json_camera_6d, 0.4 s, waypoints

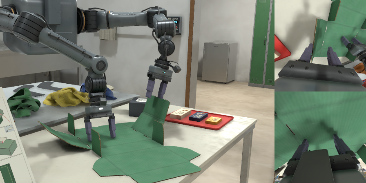R -140 176 1389, 13 99 -6, 85 -8 51, 88. L 73 19 1495, -23 97 6, -83 -17 -53, 50. Base. Camera 465, 3 -98 -19
{"right": {"position": [-0.140, 0.176, 1.389], "rotation": [-0.504, 0.116, 0.856, 0.854, -0.080, 0.514], "gripper": 0.088}, "left": {"position": [0.073, 0.019, 1.495], "rotation": [0.506, 0.178, -0.844, -0.830, -0.166, -0.533], "gripper": 0.050}, "base": [0.000, 0.000, 0.000]}

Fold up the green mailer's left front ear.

{"right": {"position": [-0.142, 0.183, 1.390], "rotation": [-0.502, 0.115, 0.857, 0.855, -0.083, 0.512], "gripper": 0.089}, "left": {"position": [0.053, 0.009, 1.554], "rotation": [0.503, 0.178, -0.846, -0.841, -0.122, -0.526], "gripper": 0.066}, "base": [0.000, 0.000, 0.000]}
